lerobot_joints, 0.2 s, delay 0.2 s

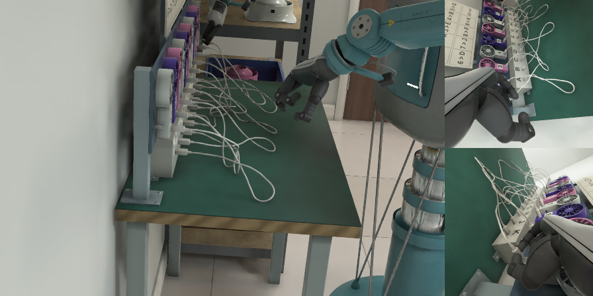R joints 57 70 -52 31 -52 80 49, 442 -641 128, 36 -11 -93, 31 95 0, 0, tips 18 36 106, 19 56 107, 6 46 62. L joints 113 60 -121 122 61 -29 -8, 498 191 201, 48 12 -87, -22 97 1, 18, tips 17 -24 106, 17 -70 108, 7 -44 75. Torso joints 292. Base. Camera 940 1234 605, -27 -88 -39, -96 27 6
{"right_j1.pos": 57.0, "right_j2.pos": 70.4, "right_j3.pos": -52.3, "right_j4.pos": 31.4, "right_j5.pos": -52.2, "right_j6.pos": 80.5, "right_j7.pos": 49.5, "right_grip.pos": 0, "right_thumb_x.pos": 18.2, "right_thumb_y.pos": 35.8, "right_thumb_z.pos": 105.7, "right_index_x.pos": 18.6, "right_index_y.pos": 56.4, "right_index_z.pos": 107.5, "right_middle_x.pos": 6.3, "right_middle_y.pos": 45.6, "right_middle_z.pos": 62.2, "left_j1.pos": 113.0, "left_j2.pos": 59.7, "left_j3.pos": -121.0, "left_j4.pos": 122.1, "left_j5.pos": 60.6, "left_j6.pos": -29.0, "left_j7.pos": -8.1, "left_grip.pos": 18, "left_thumb_x.pos": 17.4, "left_thumb_y.pos": -24.2, "left_thumb_z.pos": 106.5, "left_index_x.pos": 17.3, "left_index_y.pos": -70.0, "left_index_z.pos": 107.7, "left_middle_x.pos": 6.5, "left_middle_y.pos": -43.8, "left_middle_z.pos": 74.7, "t1.pos": 291.8, "forward.pos": 0.0, "left.pos": 0.0, "turn_left.pos": 0.0}

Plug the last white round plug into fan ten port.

{"right_j1.pos": 58.6, "right_j2.pos": 69.2, "right_j3.pos": -52.7, "right_j4.pos": 29.4, "right_j5.pos": -53.3, "right_j6.pos": 81.2, "right_j7.pos": 49.1, "right_grip.pos": 0, "right_thumb_x.pos": 18.2, "right_thumb_y.pos": 44.8, "right_thumb_z.pos": 101.2, "right_index_x.pos": 20.3, "right_index_y.pos": 46.8, "right_index_z.pos": 101.7, "right_middle_x.pos": 6.3, "right_middle_y.pos": 45.6, "right_middle_z.pos": 62.4, "left_j1.pos": 113.0, "left_j2.pos": 59.6, "left_j3.pos": -121.0, "left_j4.pos": 122.0, "left_j5.pos": 60.7, "left_j6.pos": -29.0, "left_j7.pos": -8.2, "left_grip.pos": 18, "left_thumb_x.pos": 17.3, "left_thumb_y.pos": -24.0, "left_thumb_z.pos": 106.5, "left_index_x.pos": 17.3, "left_index_y.pos": -69.9, "left_index_z.pos": 107.6, "left_middle_x.pos": 6.5, "left_middle_y.pos": -43.8, "left_middle_z.pos": 74.8, "t1.pos": 291.8, "forward.pos": 0.0, "left.pos": 0.0, "turn_left.pos": 0.0}
